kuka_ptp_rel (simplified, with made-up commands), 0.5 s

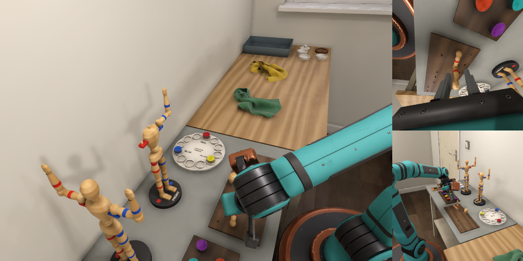R joints -42 -15 127 -27 72 103, 431 203 104, 27 -33 -90, 78 62 0, 31. Camera 324 562 679, 41 -66 -63, -88 -48 -7

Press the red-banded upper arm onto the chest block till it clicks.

PTP_REL {A1 3.05, A2 4.22, A3 0.71, A4 5.12, A5 -1.21, A6 14.09}
